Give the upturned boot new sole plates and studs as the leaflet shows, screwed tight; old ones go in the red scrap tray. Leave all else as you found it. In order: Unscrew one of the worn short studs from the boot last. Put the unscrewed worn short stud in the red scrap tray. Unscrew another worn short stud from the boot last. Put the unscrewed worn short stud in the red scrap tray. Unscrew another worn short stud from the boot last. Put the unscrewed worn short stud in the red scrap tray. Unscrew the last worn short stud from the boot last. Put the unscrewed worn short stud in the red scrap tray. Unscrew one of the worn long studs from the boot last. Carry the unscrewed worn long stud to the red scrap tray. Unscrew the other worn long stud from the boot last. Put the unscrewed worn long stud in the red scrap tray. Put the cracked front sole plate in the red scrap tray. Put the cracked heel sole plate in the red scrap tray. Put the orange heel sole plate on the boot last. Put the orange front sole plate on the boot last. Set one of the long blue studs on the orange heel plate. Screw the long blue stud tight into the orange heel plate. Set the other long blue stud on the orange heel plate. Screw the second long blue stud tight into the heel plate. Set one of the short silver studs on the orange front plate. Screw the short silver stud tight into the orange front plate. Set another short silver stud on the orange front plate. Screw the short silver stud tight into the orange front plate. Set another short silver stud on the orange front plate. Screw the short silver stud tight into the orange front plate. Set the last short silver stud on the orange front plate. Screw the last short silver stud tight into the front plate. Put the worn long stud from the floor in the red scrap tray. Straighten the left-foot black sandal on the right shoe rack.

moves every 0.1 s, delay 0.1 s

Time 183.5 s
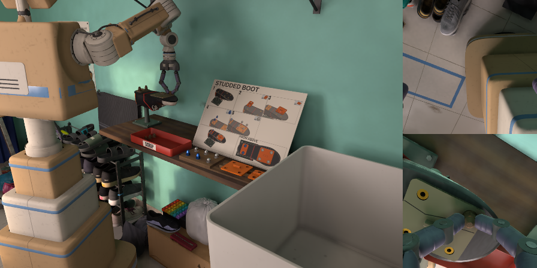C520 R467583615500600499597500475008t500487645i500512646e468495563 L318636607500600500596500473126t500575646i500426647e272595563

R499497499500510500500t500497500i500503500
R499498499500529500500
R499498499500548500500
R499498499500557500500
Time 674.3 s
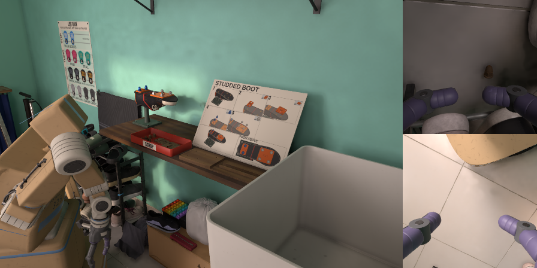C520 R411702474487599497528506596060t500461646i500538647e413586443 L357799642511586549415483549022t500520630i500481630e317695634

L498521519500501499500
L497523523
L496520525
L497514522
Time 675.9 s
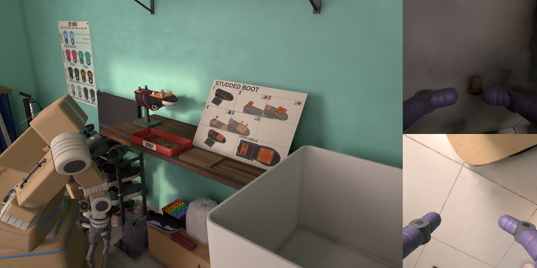C520 R411702474487599497528506596060t500461646i500538647e413586443 L355813658513586549415484550022t500520630i500481630e322700630

L501501504
L501504508499500499500
L501506511498499498500
L501506512498499498500
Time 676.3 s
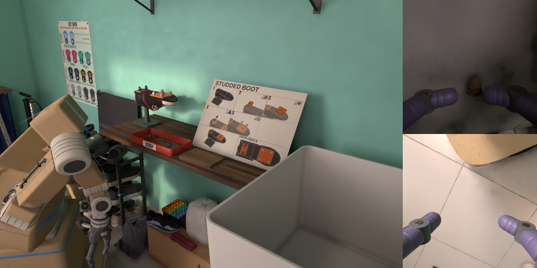C520 R411702474487599497528506596060t500461646i500538647e413586443 L355814660513586549415485550022t500520630i500481630e323700630

L501505510498499499500
L500504506498499499500
L501503502
L501501501
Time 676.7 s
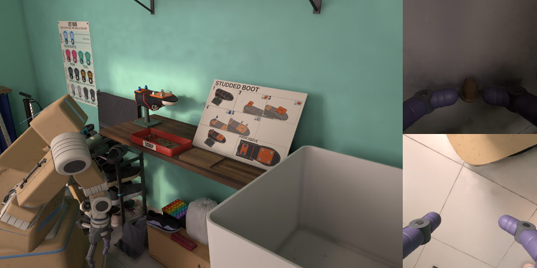C520 R411702474487599497528506596060t500461646i500538647e413586443 L356817663514587546414488549022t500520630i500481630e326702629

hold
L499499501
hold
Li500500501
Lt500494500i500504501
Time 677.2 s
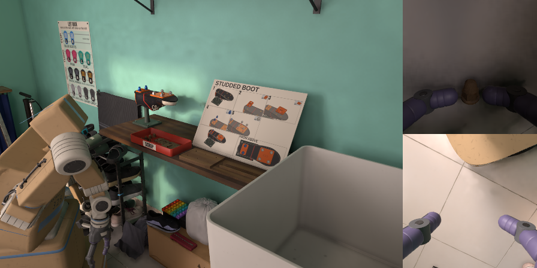C520 R411702474487599497528506596060t500461646i500538647e413586443 L356818664514588546413488549022t500520630i500481630e327702628

hold
Li500505500
Lt500497500i500505500
Lt500502500i500501500
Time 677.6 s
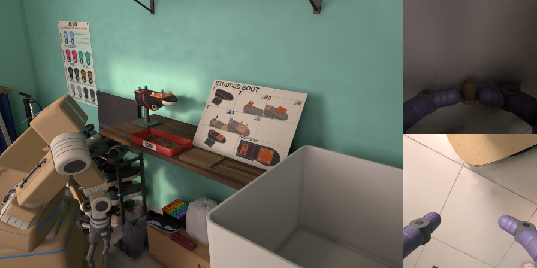C520 R411702474487599497528506596060t500461646i500538647e413586443 L356817664514588546413489549014t500514630i500484631e327702628

Lt500500498i500503498
L500499500t500499498i500504498
Lt500497499i500505498
Lt500499500i500503499
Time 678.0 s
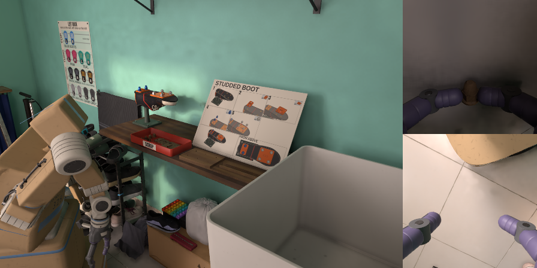C520 R411702474487599497528506596060t500461646i500538647e413586443 L356818664514588546414488549012t500515629i500486630e327702628

Li500502500
hold
L500498499t500498500
L500495497t500498499
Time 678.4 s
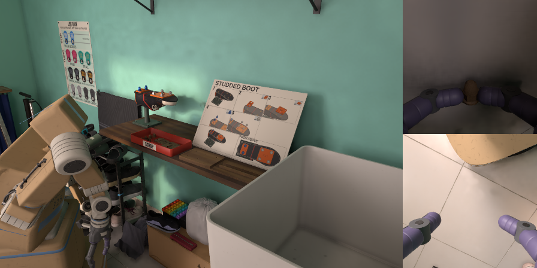C520 R411702474487599497528506596060t500461646i500538647e413586443 L356818664514588546413488549012t500515630i500486630e327702628

L499491493501500501500
L499489489
L499489485501501501500
L500490484
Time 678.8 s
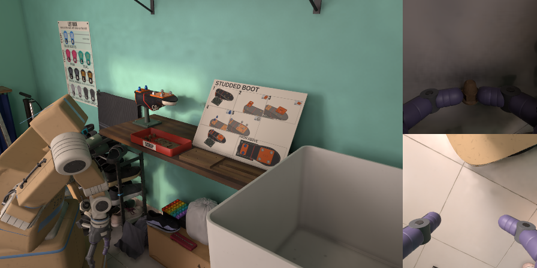C520 R411702474487599497528506596060t500461646i500538647e413586443 L356814660513587547414487549012t500515630i500486630e324700630

L502490484
L503490484500500501500
L503490484
L504490484501501501500
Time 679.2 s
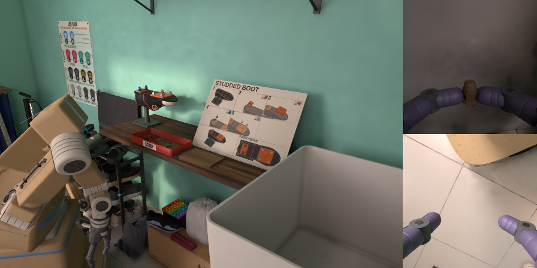C520 R411702474487599497528506596060t500461646i500538647e413586443 L356811653512587547414485549012t500514630i500486630e321699631

L504490484
L503490485
L503491487501500501500
L501494492
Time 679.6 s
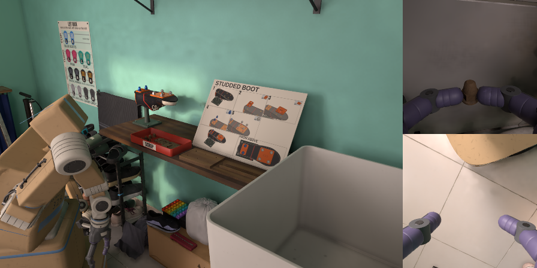C520 R411702474487599497528506596060t500461646i500538647e413586443 L358807647512587548415484550012t500514630i500486630e319698631

hold
L500499499
hold
hold
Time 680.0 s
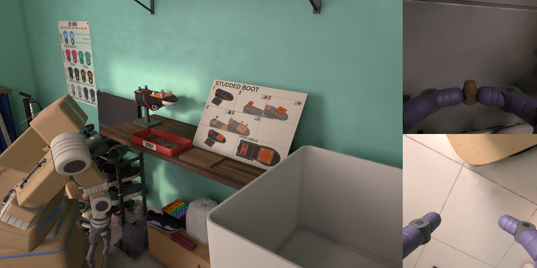C520 R411702474487599497528506596060t500461646i500538647e413586443 L358806645511587548415483550012t500514630i500486630e319698630

Lt500498500i500503499 B502494500
B505484500
B508472500
B511462501
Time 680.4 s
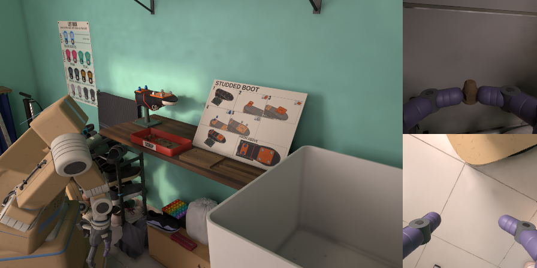C520 R413702470487599497528506596060t500461646i500538647e415586440 L360806641511587548415483550012t500514630i500486631e321698627

B514453501
B516445501
B518439501
B518438500
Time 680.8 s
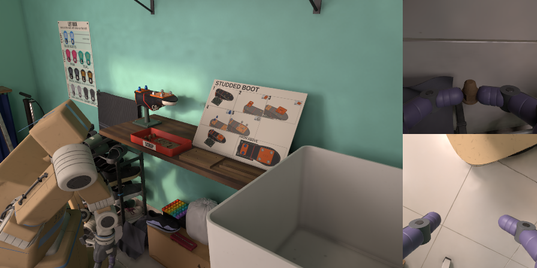C520 R423702450487599497528506596060t500461646i500538647e424587422 L369806621511587548415483550012t500514630i500486631e329698609

B518437500
B518437501
B517442501
B515449500
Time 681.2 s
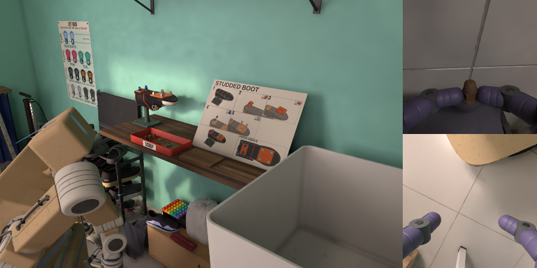C520 R433702428487599497528506596060t500461646i500538647e436586397 L379806599511587548415483550012t500514630i500486631e341698584

B512459500
B509469501
B506480501
B503491500
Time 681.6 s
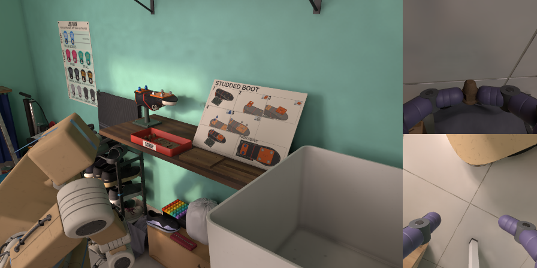C520 R442702410487599498527506596060t500461646i500538647e444586380 L388806581511587548415483549012t500514630i500486631e349698567

hold
hold
hold
hold
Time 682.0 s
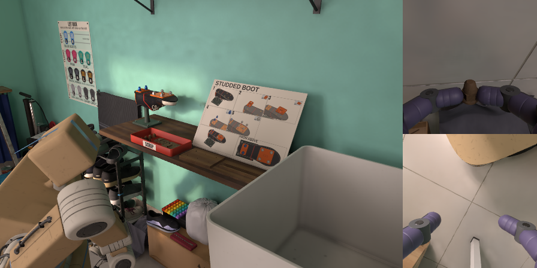C520 R442702409487599497527506596060t500461646i500538647e445586378 L388806580511587548415483549012t500514630i500486631e350698564

R500498500 L500498500
R500496500e502501496 L501495500e500498499
R499492499e504500493 L501492500e499495497
R499488500e504497492 L501489500e498491496
R500485500e503494493 L501485500e498488497
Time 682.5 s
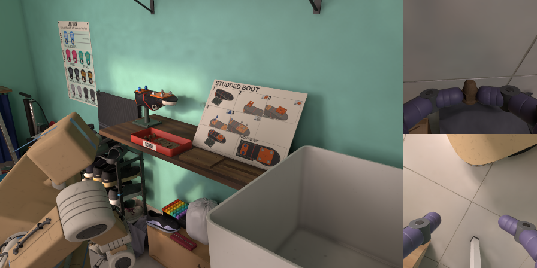C520 R442700409487599497527506596060t500461646i500538647e445586376 L389804580511587548415483549012t500514630i500486631e349697564

R500483500500500499500e502491493 L501482500500500499500e498486497
R499480499e501488494 L501480500e497483497
R499477500e499486493 L500477500e497480497
R499475500e498485493 L500474499e496479499
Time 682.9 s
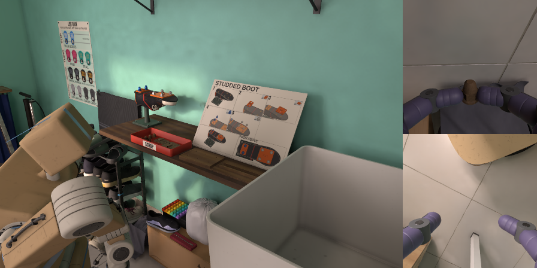C520 R443692409488599497527506596060t500461646i500538647e445582373 L389797580512587548414484549012t500514630i500486631e348691563

R500473499e496483492 L500472500e495478500
R500476499e498484495 L500476500e497480499
R499477500e499484497 L500477500e498481498
R499478500e499484497 L500478500e498481497
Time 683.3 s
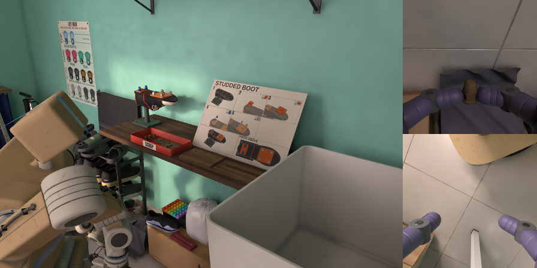C520 R443682409488599497527506596060t500461646i500538647e444575370 L390786580512587548415484550012t500514630i500486631e346682563

R500479500e499484497 L500478500e498481497
R500479500e499484498 L500478500e499481498
R499479499e499484498 L499479500e499481498
R499479500e499484498 L499479500e499481498
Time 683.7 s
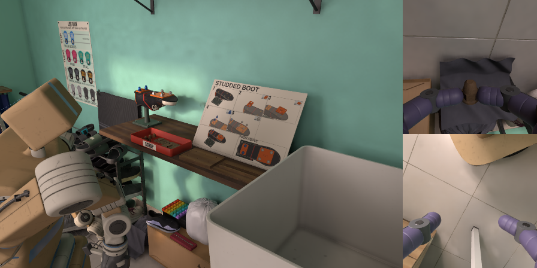C520 R443673409488599497527506596060t500461646i500538647e443567369 L390777580512587548414484549012t500514630i500486631e345673562

R500479500e499484498 L500479500e499481498
R499477499e498483497 L500477500e498480498
R499478499e499483498 L500477499e498481498
R499479500e499484499 L500478499e499481498
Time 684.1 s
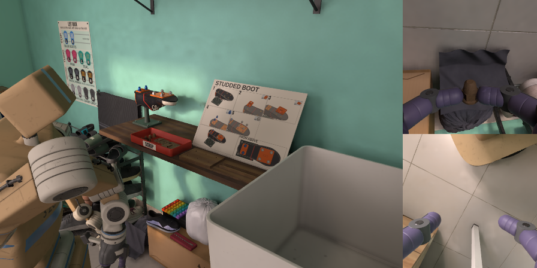C520 R442664409488599497527506596060t500461646i500538647e442560368 L390768580512587548415484549012t500514630i500486631e344665562

R500479500e499484499 L500479500e499481498
R499480500e499484498 L499479500e499482498
R499479499e499484498 L499478500e499481498
R499479499e499483499 L499479500e500481497
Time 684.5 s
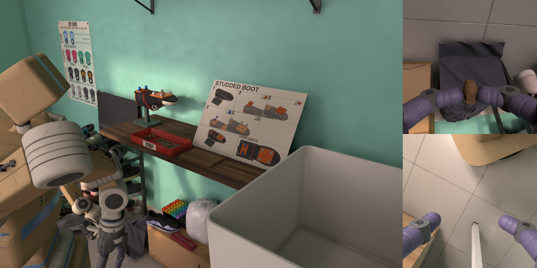C520 R442655409488599497527506596060t500461646i500538647e442553367 L390760580512587548415484549012t500514630i500486631e343656561

R499477500e499482499 L500477500e499480498
R500477500e499483499 L500477499e499480498
R500478499e499483499 L500478500e500480498
R499478500e499483499 L499477500e499480498
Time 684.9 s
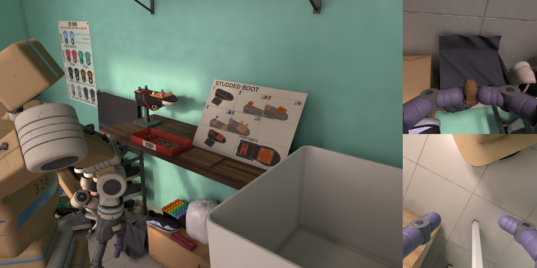C520 R443647409488599497527506596060t500461646i500538647e441546366 L390752580512587548414484549012t500514630i500486631e342648560

R499478500e499483499 L499477500e499480498
R499479499e500484499 L499479499e500481498
R499478499e499483498 L500477500e500480498
R500479500e499483499 L499478500e500480498
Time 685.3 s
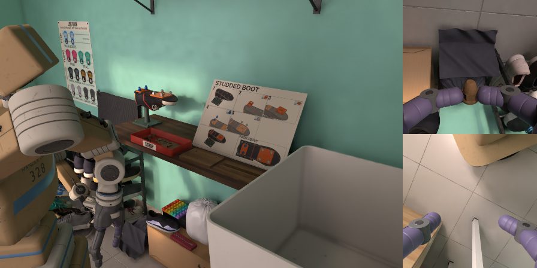C520 R442637409488599497527506596060t500461646i500538647e440538366 L389742580512587548414484549012t500514630i500486631e342639560

R500478500e499483499 L499478500e500480498
R499477500e499483499 L499477499e500480498
R499477499e499483498 L499477499e500479498
R499479499e500483499 L499478500e500480498
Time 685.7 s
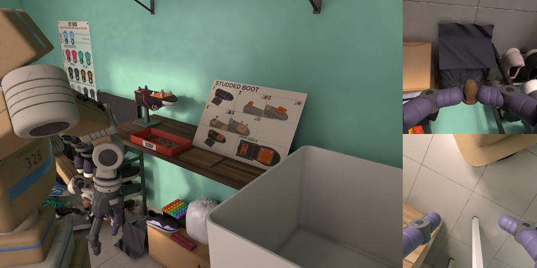C520 R443629409488599497527506596060t500461646i500538647e440531365 L389734580512587548414484549012t500514630i500486631e341630559

R499478500e500483499 L499477500e500480498
R499477500e500483499 L499476499e499479499
R499477499e500484498 L500477499e500479498
R499477499e500484498 L500477500e500479498
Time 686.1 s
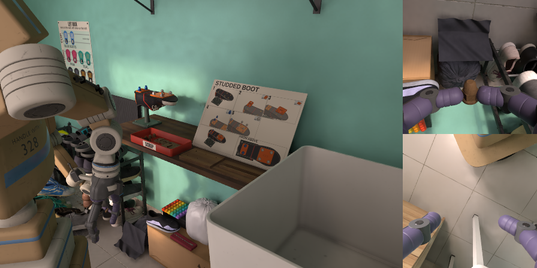C520 R442619409488599497527506596060t500461646i500538647e440523364 L389723580512587548415484549012t500514630i500486631e340621558

R499478499e500484499 L499477500e500479498
R499478500e501485499 L499478500500500501500e500480498
R499477500e501485499 L499477500e500480498
R499480499500500501500e502487499 L499479500e501480497
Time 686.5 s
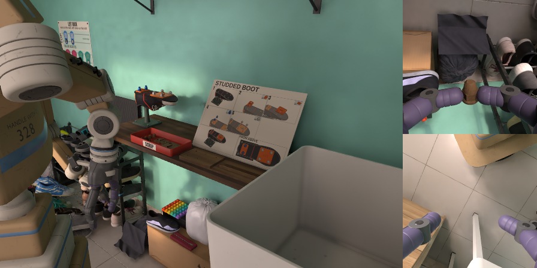C520 R442610409488599497527506596060t500461646i500538647e440516364 L389714580511587548415484549012t500514630i500486631e340612558

R499483499e503488500 L499482500e503481496
R500486500e503491500 L499485499e503484495
R499489500e502496499 L499489499e501489497
R499492499e502501498 L500492500e500494499
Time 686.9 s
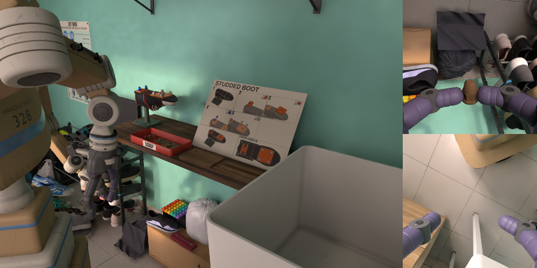C520 R443604409487599497527506596060t500461646i500538647e441511363 L389708580511587548415484549012t500514630i500486631e340604556

Re502504498 L500495500e500498500
hold
hold
L499498500
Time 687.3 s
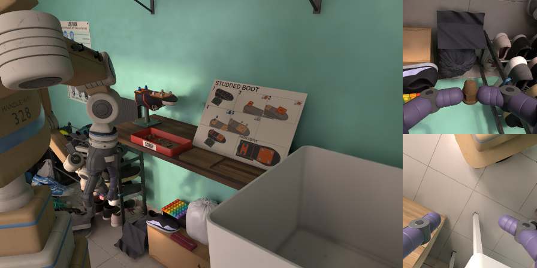C520 R443603409487599497527506596060t500461646i500538647e441512362 L389706580511587548415483549012t500514630i500486631e340603556

R499496500 L499496500
R499491500e502503498 L500491500e500494498
R499485499e503501497 L500485500e501487497
R499480499e503495497 L500479499e501481497
